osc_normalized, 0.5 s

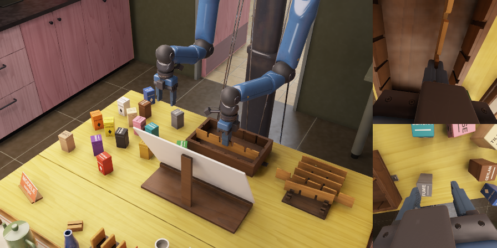R 435 -220 149, 1 0 -100, 0 -100 0, 62. L 458 97 67, 0 -1 -100, 100 0 0, 5. Base. Camera 1581 624 1074, -67 -43 -60, -54 84 0

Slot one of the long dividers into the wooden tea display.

[0.000, 0.000, 0.000, 0.000, 0.000, 0.000, -0.32, 0.001, 0.003, -0.120, 0.010, -0.002, 0.001, 0.62, 0.000, 0.000, 0.000]
